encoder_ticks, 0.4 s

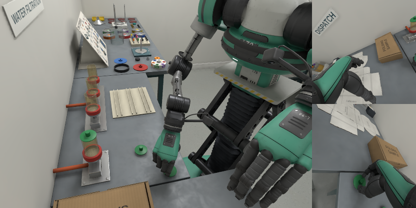R joints 23 14 -49 98 16 -65 14, 437 46 24, 0 -1 -100, 80 61 -1, 14, tips 15 26 124, 15 67 125, 6 43 74, -10 41 66, -22 39 60. L joints 101 82 -93 130 66 -69 52, 440 270 287, 1 0 -100, -100 0 -1, 96, tips 15 12 123, 21 -106 124, 4 -106 125, -13 -107 122, -28 -104 102. Torso joints 327. Camera 714 330 585, -48 -64 -60, -82 57 3
2314,2210,1493,3162,2232,1311,2207,14,15,26,124,15,67,125,6,43,74,-10,41,66,-22,39,60,3203,2985,991,3527,2795,1262,2642,96,15,12,123,21,-106,124,4,-106,125,-13,-107,122,-28,-104,102,327

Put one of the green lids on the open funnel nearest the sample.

2313,2210,1493,3158,2232,1314,2207,10,15,30,124,15,64,125,6,43,74,-10,41,66,-21,39,59,3203,2985,991,3526,2795,1262,2642,96,15,12,123,21,-106,124,4,-106,125,-13,-107,122,-28,-104,102,327
